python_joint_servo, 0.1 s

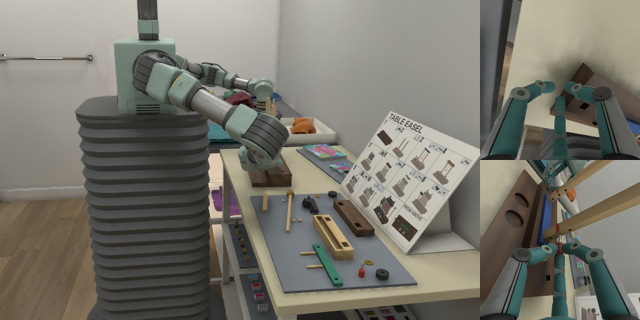R joints 70 43 -118 121 123 36 -17, 442 -5 100, 49 82 -28, 82 -33 47, 8, tips 0 -13 146, 11 6 146, -10 5 146. L joints 63 56 -75 101 -132 98 -21, 470 309 48, -1 -10 -100, 82 -56 5, 20, tips 0 18 146, 16 -9 147, -16 -9 147. Torso joints 391. Base. Camera 99 -1361 571, 15 93 -33, 99 -16 2
right.servo_j([1.214, 0.746, -2.059, 2.118, 2.145, 0.631, -0.297])
right.gripper.move(0.008)
right.move_thumb(0.000, -0.013, 0.146)
right.move_index(0.011, 0.006, 0.146)
right.move_middle(-0.010, 0.005, 0.146)
left.servo_j([1.099, 0.972, -1.313, 1.757, -2.297, 1.705, -0.369])
left.gripper.move(0.020)
left.move_thumb(0.000, 0.018, 0.146)
left.move_index(0.016, -0.009, 0.147)
left.move_middle(-0.016, -0.009, 0.147)
torso.move(0.391)
base.move(0.000, 0.000, 0.000)

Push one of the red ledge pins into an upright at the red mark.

right.servo_j([1.218, 0.742, -2.064, 2.126, 2.152, 0.641, -0.308])
right.gripper.move(0.000)
right.move_thumb(0.001, 0.001, 0.139)
right.move_index(-0.007, -0.007, 0.134)
right.move_middle(0.005, -0.005, 0.136)
